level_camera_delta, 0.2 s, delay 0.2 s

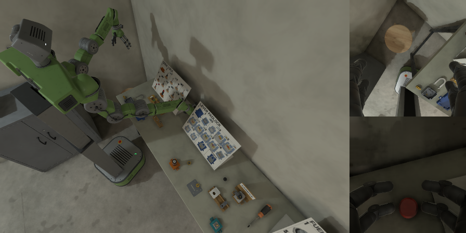R 185 1184 799, 60 77 22, 34 0 -94, 39, tips 18 -27 131, 18 27 131, -18 28 130, -18 -28 130. L -473 859 1303, 0 100 1, 95 0 -31, 126, tips 18 74 147, 18 -74 147, -18 -74 147, -18 74 147. Base. Camera 1213, 0 84 54, 100 1 0

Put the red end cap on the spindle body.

R500514500500500500487t500505500i500491500m500491500r500509500 L500500500 B500500500
